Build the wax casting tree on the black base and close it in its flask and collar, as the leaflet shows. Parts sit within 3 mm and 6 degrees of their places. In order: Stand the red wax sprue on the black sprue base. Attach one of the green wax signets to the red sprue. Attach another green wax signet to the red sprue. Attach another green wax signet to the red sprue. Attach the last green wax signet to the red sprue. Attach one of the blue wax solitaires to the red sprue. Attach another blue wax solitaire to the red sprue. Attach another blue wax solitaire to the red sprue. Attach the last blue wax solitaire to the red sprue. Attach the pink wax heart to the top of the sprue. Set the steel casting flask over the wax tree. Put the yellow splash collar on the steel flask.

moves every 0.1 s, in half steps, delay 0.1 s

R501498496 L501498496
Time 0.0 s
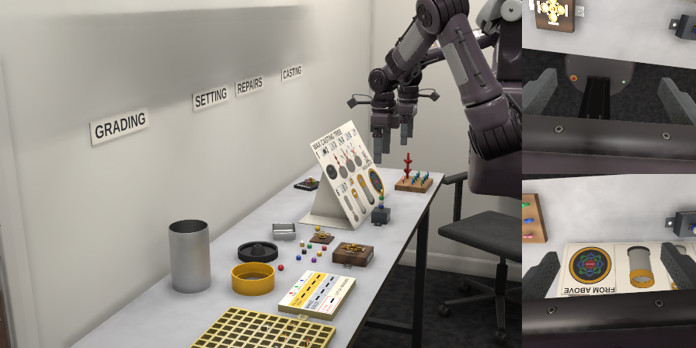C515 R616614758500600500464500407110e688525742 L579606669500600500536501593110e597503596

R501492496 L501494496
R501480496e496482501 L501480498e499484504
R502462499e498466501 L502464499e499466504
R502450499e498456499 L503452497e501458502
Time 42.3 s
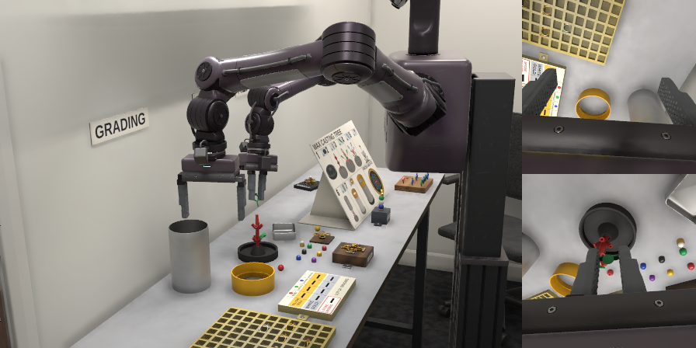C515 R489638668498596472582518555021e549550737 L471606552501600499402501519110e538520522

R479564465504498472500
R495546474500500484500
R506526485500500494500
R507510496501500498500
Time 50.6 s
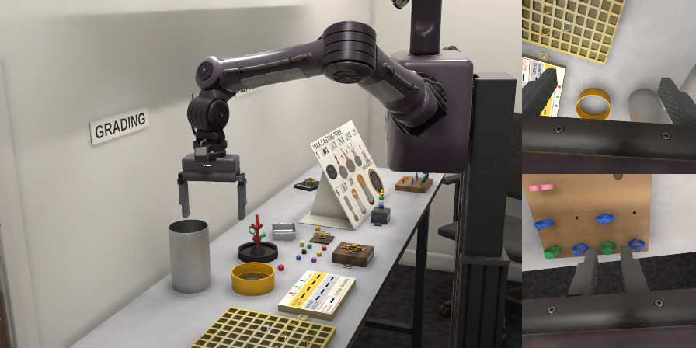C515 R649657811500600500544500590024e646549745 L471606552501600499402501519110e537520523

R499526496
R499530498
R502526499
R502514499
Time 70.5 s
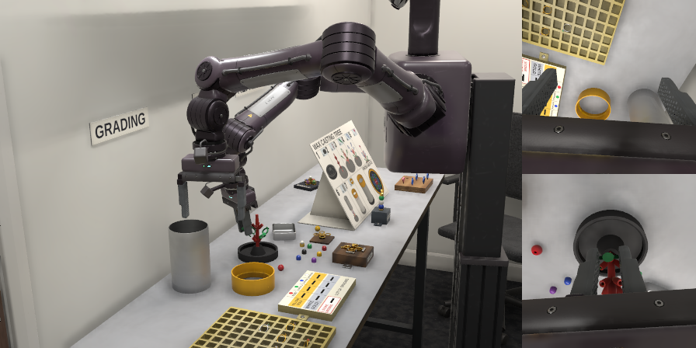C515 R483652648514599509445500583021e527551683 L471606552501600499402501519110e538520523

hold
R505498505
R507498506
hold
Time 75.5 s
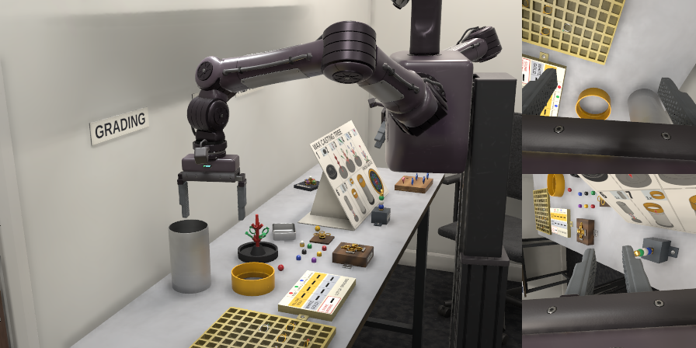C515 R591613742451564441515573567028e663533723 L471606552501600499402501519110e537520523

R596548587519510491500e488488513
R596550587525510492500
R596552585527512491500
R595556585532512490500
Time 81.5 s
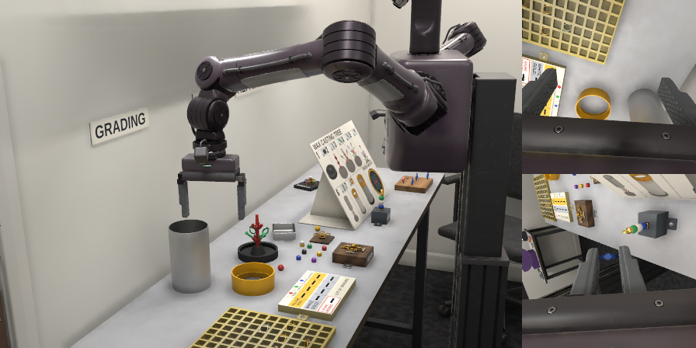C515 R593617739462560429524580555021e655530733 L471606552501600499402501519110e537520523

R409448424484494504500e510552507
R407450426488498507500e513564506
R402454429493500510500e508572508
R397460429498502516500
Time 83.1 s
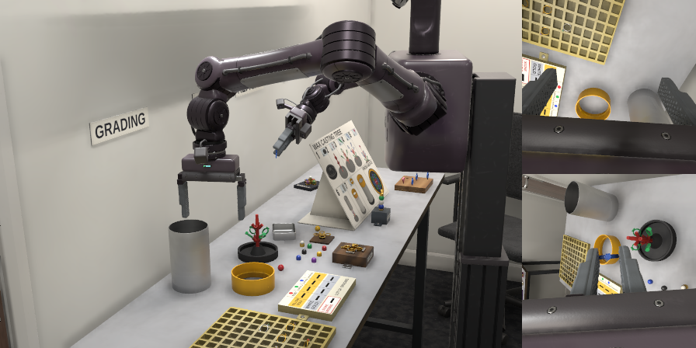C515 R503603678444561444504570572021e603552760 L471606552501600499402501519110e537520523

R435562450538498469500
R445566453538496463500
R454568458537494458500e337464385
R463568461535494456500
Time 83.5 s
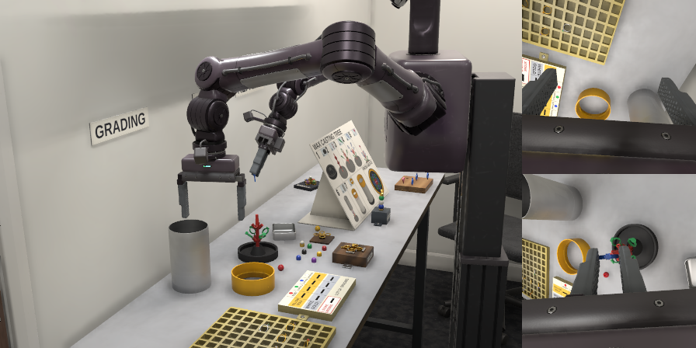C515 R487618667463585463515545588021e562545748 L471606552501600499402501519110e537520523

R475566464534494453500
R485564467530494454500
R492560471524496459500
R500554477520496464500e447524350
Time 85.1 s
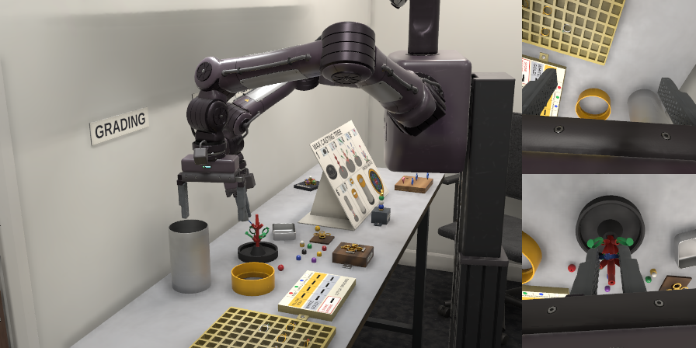C515 R484645655519598495520501598021e528546697 L471606552501600499402501519110e538520522

hold
hold
hold
hold
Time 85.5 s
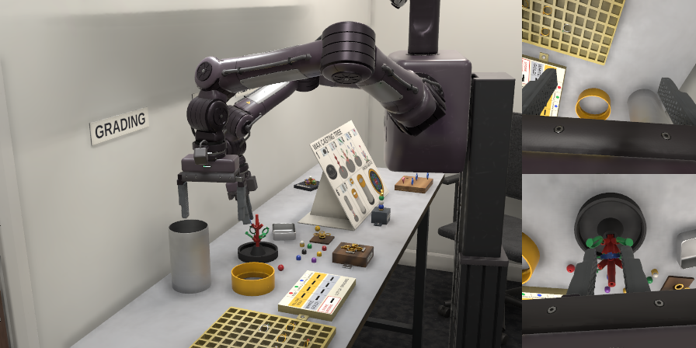C515 R485646654519598496520501598026e528547697 L471606552501600499402501519110e538520522

hold
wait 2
R505500505
hold
R505498504
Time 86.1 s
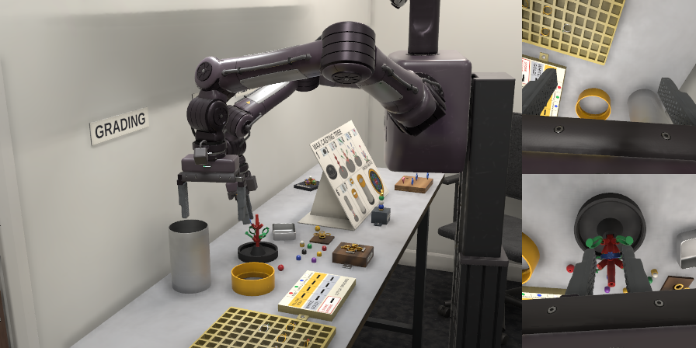C515 R485646655519598496520501598028e528547698 L471606552501600499402501519110e538520522

hold
hold
R499480502
R499462504498500501500
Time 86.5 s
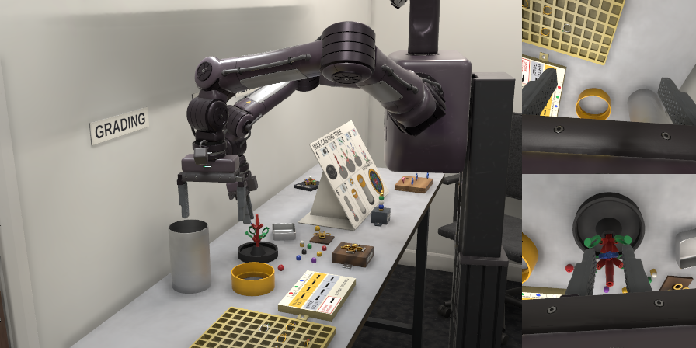C515 R485646655519598496520501598028e529547698 L471606552501600499402501519110e538520522

R507448506487502509500
R519442505475504516500
R532432511465506521500e556480632
R546428515460508524500e580486643
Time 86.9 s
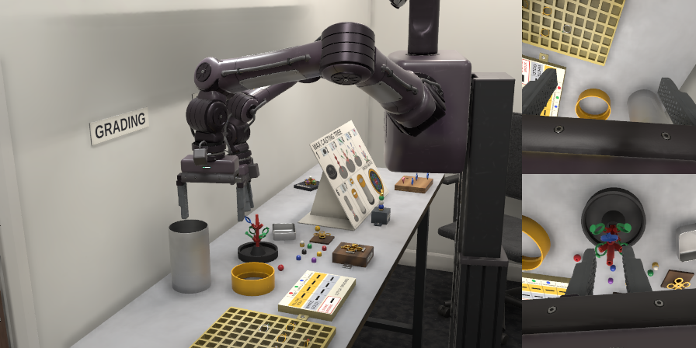C515 R485637655515598489520508598028e533542711 L471606551501600500402501519110e538520522

R554424515455510527500e603504643
R560422517453510528500e624522635
R564422524453508526500e642528617
R569420534456508525500
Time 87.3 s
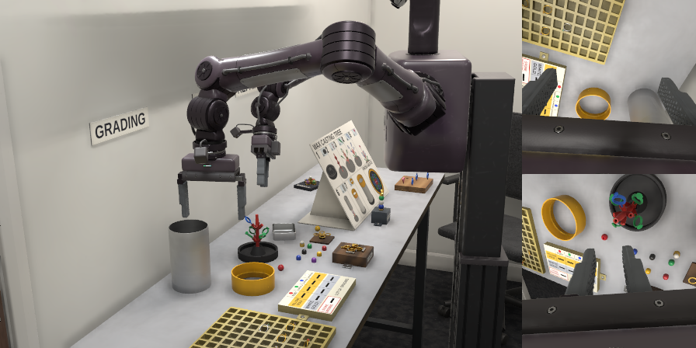C515 R497619659491589455521546586028e556542743 L471606552501600499402501519110e538520522

R573422543459508522500
R578430555464508519500
R581442566468508516500
R582458579475508514500
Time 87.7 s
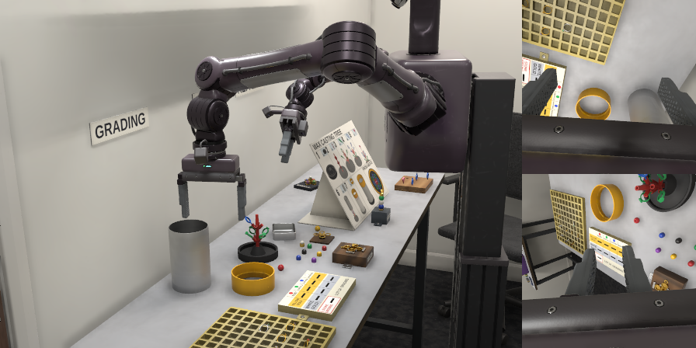C515 R510604667475570434516571569028e594550759 L471606552501600500402501519110e537520522

R583476590480508511500
R583498596487508509500e655534450
R582514598494508507500e630528443
R581524598499508504500e605512438
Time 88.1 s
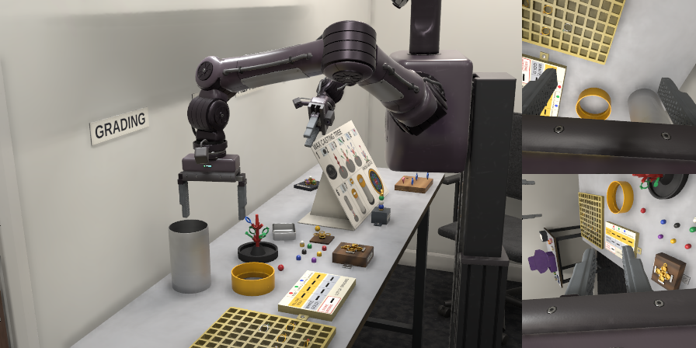C515 R528596685463555425512583555028e634557753 L471606552501600499402501519110e537520523

R581534598501508502500e584494438
R581540598505508504500e568482444
R583544596507510506500e559476446
R584546594507510506500e543468452
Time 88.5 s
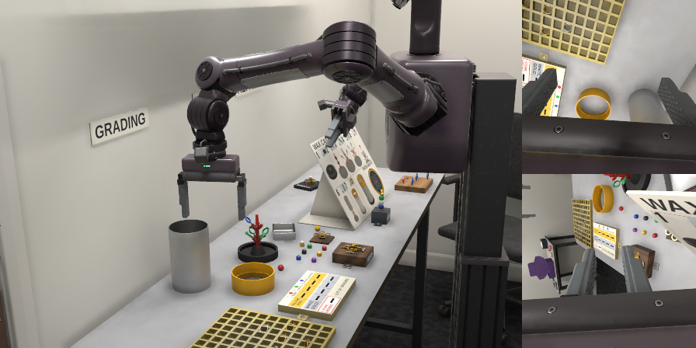C515 R545602706455553428512584554028e655558738 L471606552501600499402501519110e537520523

R584548592509510507500e533464464
R585548590510512507500e524464467
R585548588510512507500e513466477
R588548587510510507500e510470488
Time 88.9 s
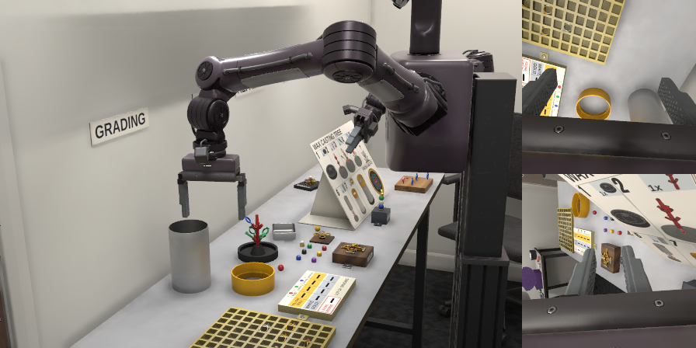C515 R563612727446554435511581558028e664550728 L471606552501600499402501519110e537520523

R586546585512510508500
R586546585517512507500
R591548584520512504500
R591548582523512500500
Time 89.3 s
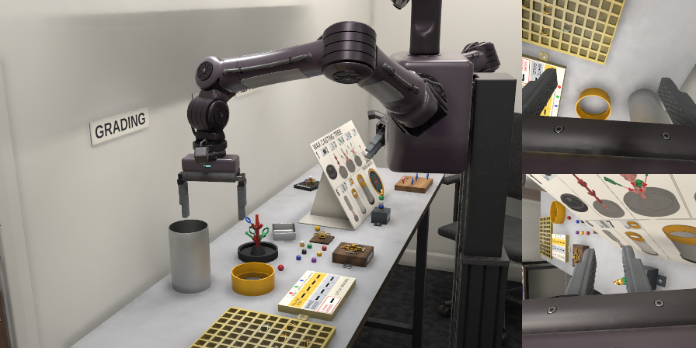C515 R585624748437556447512575565028e664544726 L471606552501600499402501519110e537520523

R591548582528512497500e500498500
R591548582533512493500e504504495
R591550582537514488500e507504490
R594550580540514484500e510504486
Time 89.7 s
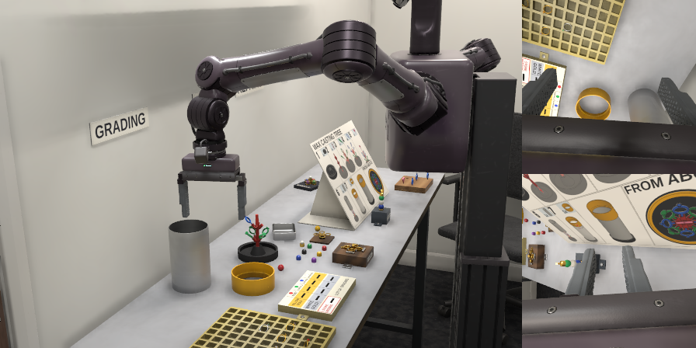C515 R605635767434567466520560578028e664542726 L471606552501600499402501519110e537520523

R594548580543514481500e516508480
R592548580546514478500e517516476
R587546576546516476500e518520472
R574542569542514477500e517524476
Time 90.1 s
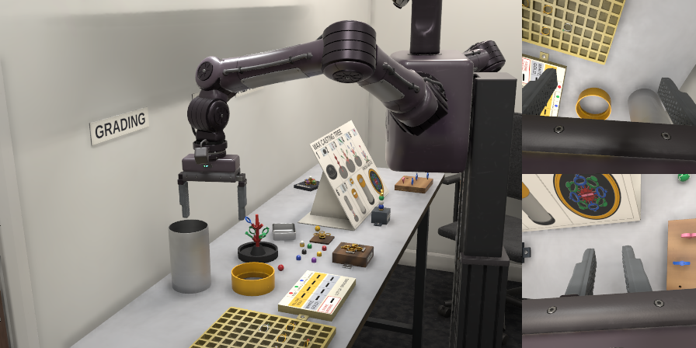C515 R626646785442582496535529589028e667544722 L471606552501600499402501519110e537520523

R555538555534510483500
R522534533520506489500
R500526516510504494500
R495514505
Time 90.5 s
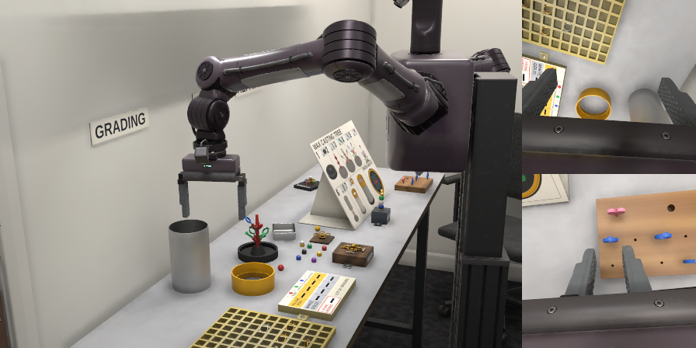C515 R638655797454586520543502590028e669550719 L471606552501600499402501519110e537520523

R498502499
hold
hold
hold
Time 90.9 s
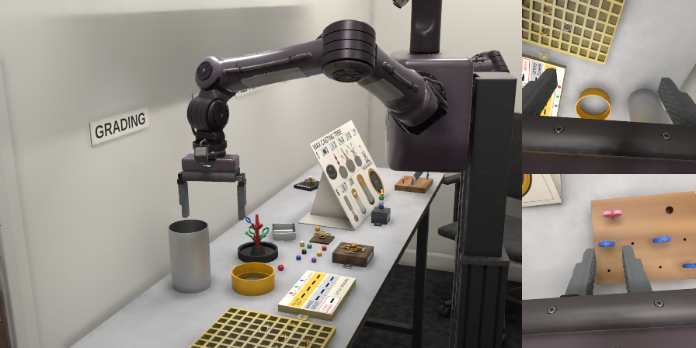C515 R637656798455587522544500590028e669551719 L471606552501600499402501519110e537520523

hold
R499500496
hold
hold
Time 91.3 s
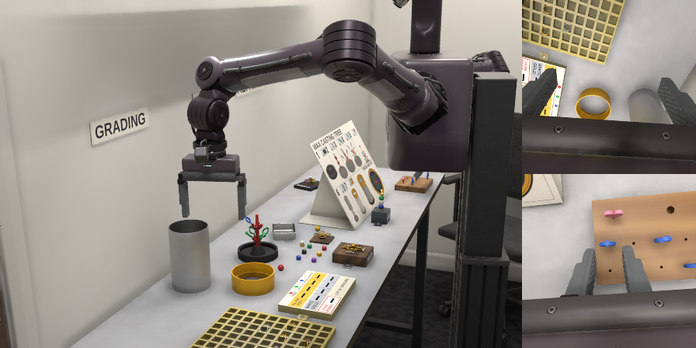C515 R637657798455587522544500590028e669551719 L471606552501600499402501519110e537520523

R501500498
R496506501
R491514504
R489520503
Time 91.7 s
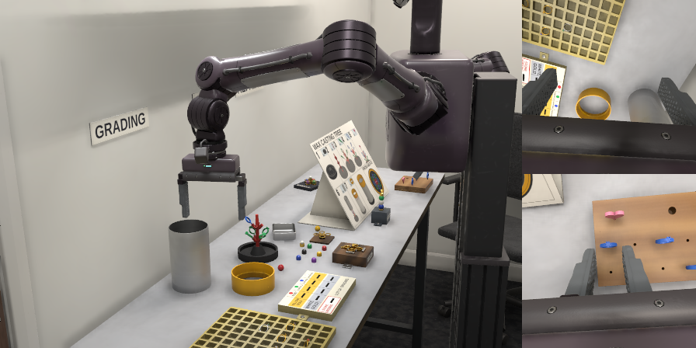C515 R636658798455586522544500590028e669551720 L471606552501600499402501519110e537520523

R488522505
R490522506
R493518504500502500500
R496510501
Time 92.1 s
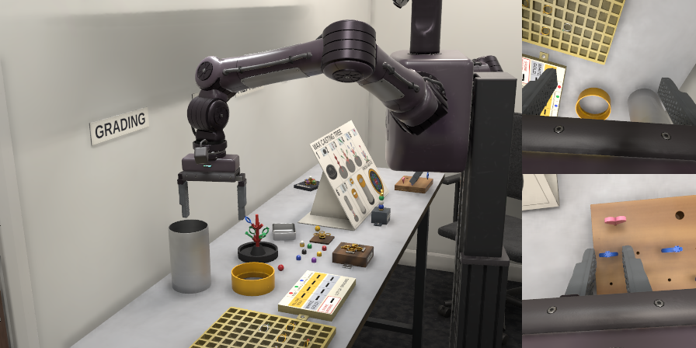C515 R633662799455587522544500590028e667555722 L471606552501600499402501519110e537520523

hold
hold
R502498499500500500492
hold
R501498498
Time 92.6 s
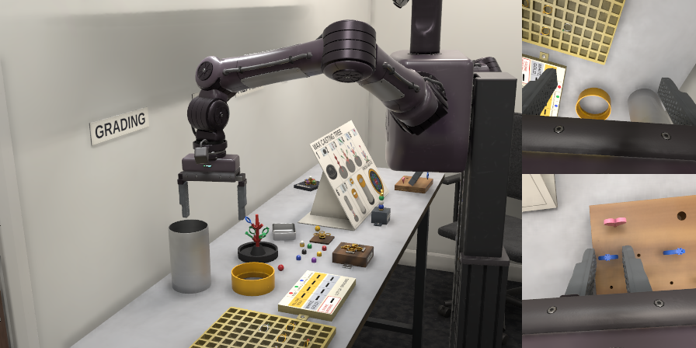C515 R633664800455587522545500589028e667556723 L471606552501600499402501519110e537520523

hold
hold
hold
R502484499
R501468496
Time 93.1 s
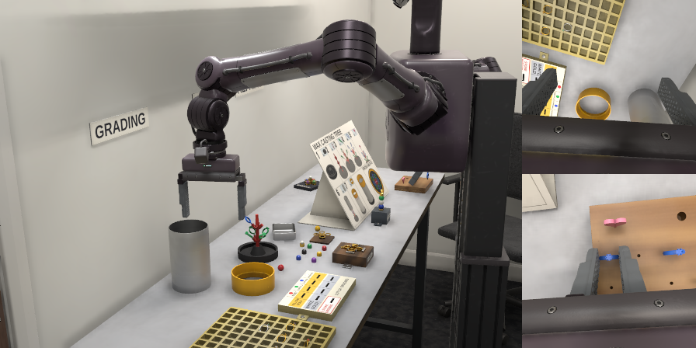C515 R633664800455587522545500589021e667556723 L471606552501600499402501519110e537520523

R498460493496498501500
R494458486491496504500e501476498
R476456460481494507500e501470496
R459452432470492510500e499464498
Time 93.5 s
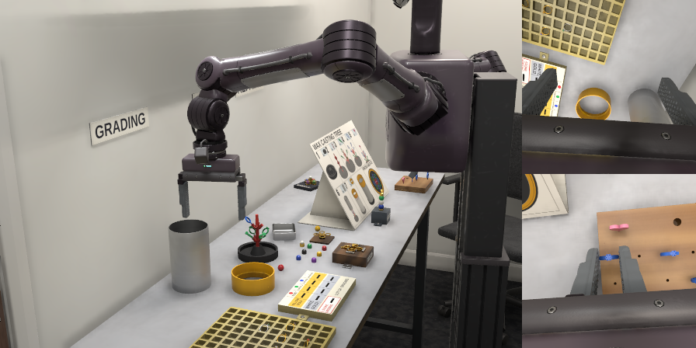C515 R632656798454587519544504590021e667551722 L471606552501600499402501519110e537520523

R444450411462488510500e495464503
R437452399457486513500
R434454394457484513500
R433456392457484513500
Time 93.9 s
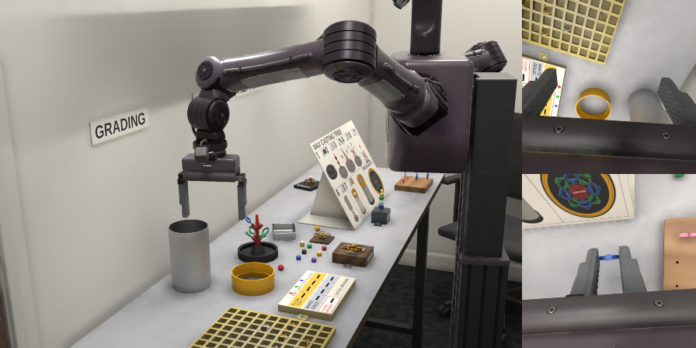C515 R620646780447584492535531588021e667543722 L471606552501600499402501519110e537520523

R431458389457482511500
R433460390462480510500e490492514
R433460390467480507500e493500509
R433460390469480506500e493500509
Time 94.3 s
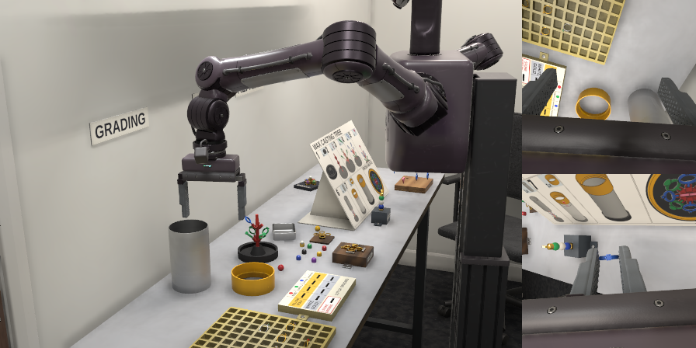C515 R605637757444573460520559578021e664538724 L471606552501600499402501519110e537520523

R433462390474478505500e490506512
R435466390477476502500e491510516
R435468392484474500500e491514518
R434470394487472501500e485522525
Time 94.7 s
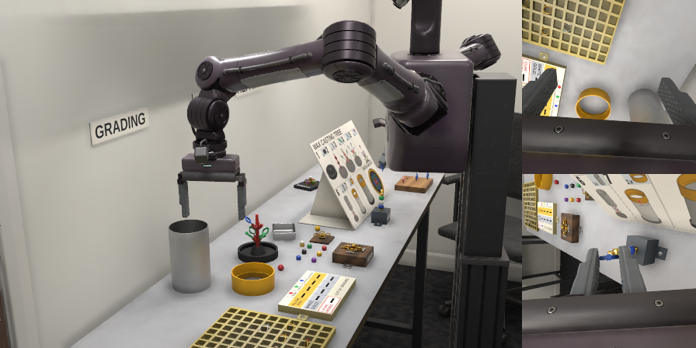C515 R590629733451561438507574567021e663539726 L471606552501600499402501519110e537520523

R436472395490470499500e480524536
R436472397494470498500e467528543
R435474399496468499500e457534556
R435478400500466500500e435542567
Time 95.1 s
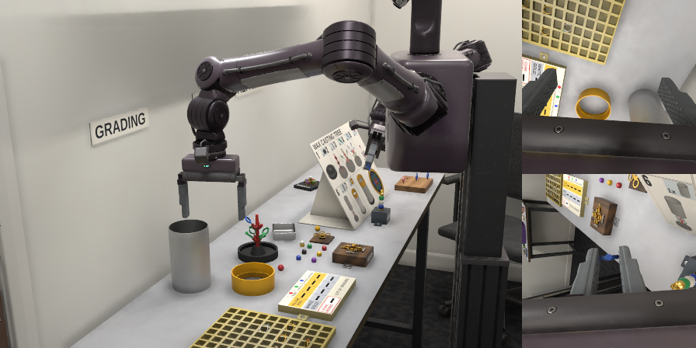C515 R575622709468556424493579561021e659544733 L471606552501600499402501519110e537520523

R432480402503466503500
R432482402505466504500
R432486404507464504500
R429490407510464507500
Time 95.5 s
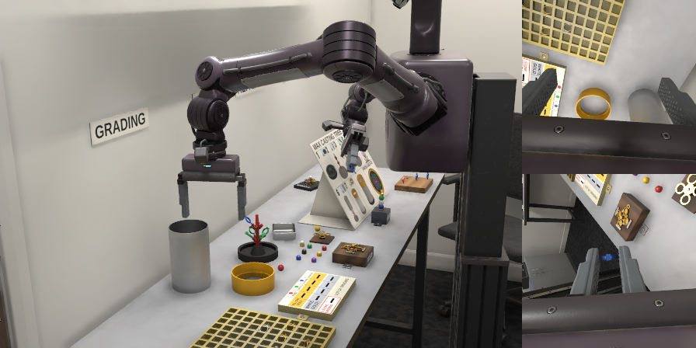C515 R559618687489558419477578559021e640552749 L471606552501600499402501519110e537520523

R426492410513462512500
R425494412517462515500
R424500414522462517500e300496494
R421504419526462518500e300484464
